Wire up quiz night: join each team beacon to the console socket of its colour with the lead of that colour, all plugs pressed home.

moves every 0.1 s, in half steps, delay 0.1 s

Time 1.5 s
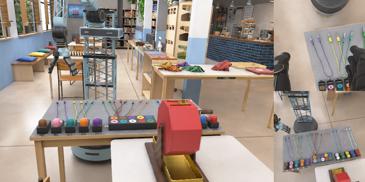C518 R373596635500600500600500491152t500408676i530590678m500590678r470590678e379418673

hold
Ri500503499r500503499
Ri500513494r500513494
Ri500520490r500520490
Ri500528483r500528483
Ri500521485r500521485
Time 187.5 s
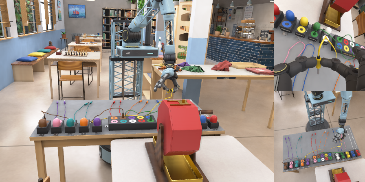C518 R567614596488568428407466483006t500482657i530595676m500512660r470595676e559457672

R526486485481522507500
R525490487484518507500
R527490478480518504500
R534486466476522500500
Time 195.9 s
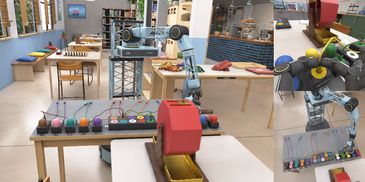C518 R590641557461525411408501540000t500488656i530608669m500510658r470610669e586521661

R502504504t500502506i500506496m500488500r500506496
R500498503t500479517i500516489m500521517r500513491
R500496500t500464518i500516489m500535517r500513490
R502486501t500461513i500513490m500541513
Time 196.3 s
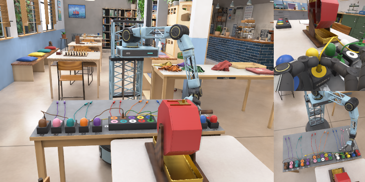C518 R591640558461526411408500540016t500479667i530615665m500518670r470615665e586520662

R506466518500500500500t500473506m500523504r500505496
R514446533503500500500t500484502m500508501r500505496
R521432555508500499500t500498499m500499500r500505495
R521424565516498500500i500501499r500505496e504392541
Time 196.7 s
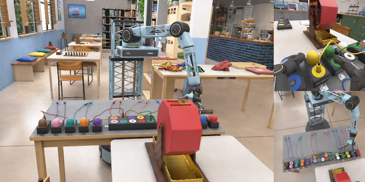C518 R593633562462527412408500539078t500447677i530624658m500549678r470620661e587508665

R507422569521496500500m500499500r500505496e493376544
R482434561525494498500t500501500r500505496
R434460533527492497500r500504496
R397486504527490497500
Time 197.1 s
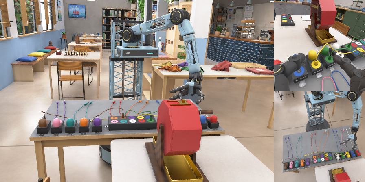C518 R594620574465538414407496536075t500450676i530625657m500548678r470623658e585490671

R381502485527490497500r500502498
R382506481525490495500r500504496
R382508481522492495500
R382510481522492495500
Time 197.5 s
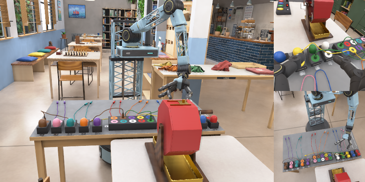C518 R570620573474555421404493527075t500450676i530625657m500548678r470622659e565473663

R384510479521490494500
R386508479520490496500r500503498
R392508481520492496500
R408508484517494496500
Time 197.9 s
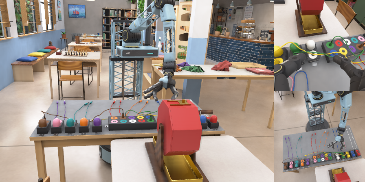C518 R547622569481566427402493520075t500450676i530625657m500548678r470623658e547466655

R433506489513496498500
R443504490510496498500
R432506487511494499500
R407508483514494496500e416490475
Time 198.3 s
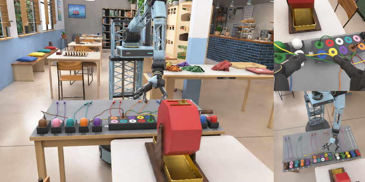C518 R534623568484572432402493516075t500450676i530625657m500548678r470624657e537464652

R391510480517492496500e400490475
R388510480518492497500e392492476
R386510479517492499500e391496480
R394508480515494497500
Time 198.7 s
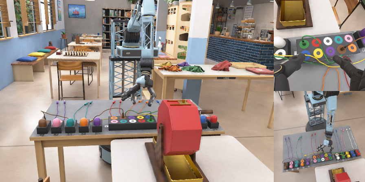C518 R511625564489580441401493510075t500450676i530625657m500548678r470625657e513463646

R408508484514496499500
R427504487511496499500
R441506489510496501500
R437506488510496501500
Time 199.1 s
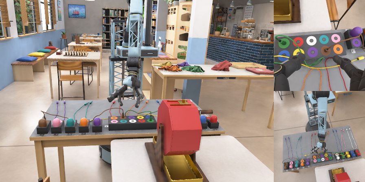C518 R493627561491585448400493506075t500450676i530625657m500548678r470625657e499463645

R418508485513496500500
R397508482514496499500
R386510479517494499500
R386510479518494500500
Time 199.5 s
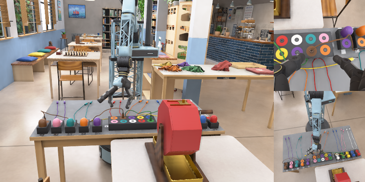C518 R478628559492589454400493503075t500450676i530625657m500548678r470625657e489465644

R388510477517494502500
R388510480519494503500
R385512480519494503500
R388512480519496503500
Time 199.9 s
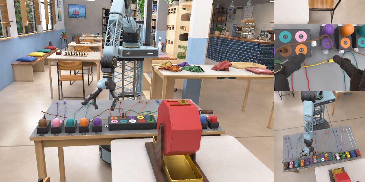C518 R452631555494594467400492496075t500450676i530625657m500548678r470625657e473473641

R392518484516496503500
R410526491513496503500e451548487
R439538506509498502500e461540490
R471538515e481528492
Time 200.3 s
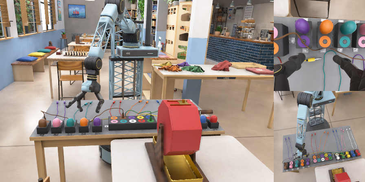C518 R432636553494597478401492493075t500450676i530625657m500548678r470625657e463482639

R494524510e495514496
R500506503
hold
hold
